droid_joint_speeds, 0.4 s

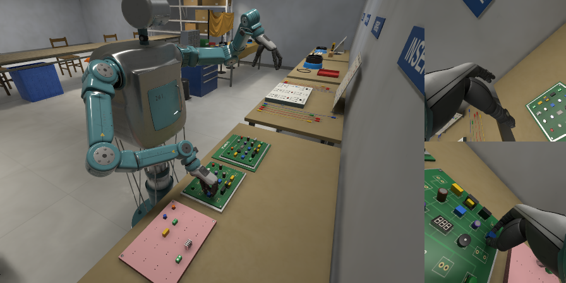R joints 43 40 -78 108 7 -69 79, 443 -155 25, 4 1 -100, 100 -1 4, 6, tips 15 32 124, 16 61 125, 7 45 63. L joints 78 60 -33 109 70 -105 34, 471 349 448, 0 0 -100, -100 0 0, 96, tips 15 12 123, 21 -106 124, 4 -106 125. Torso joints 387. Base. Camera 754 -714 682, -40 75 -53, 88 48 1

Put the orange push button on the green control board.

[0.02, 0.01, 0.01, 0.04, 0.03, -0.04, -0.01, 0.89, 0.000, -0.005, 0.000, 0.000, 0.005, 0.000, 0.000, -0.005, 0.010, 0.00, 0.00, 0.00, 0.00, 0.00, 0.00, 0.00, 0.00, 0.000, 0.000, 0.000, 0.000, 0.000, 0.000, 0.000, 0.000, 0.000, 0.000, 0.000, 0.000, 0.000]
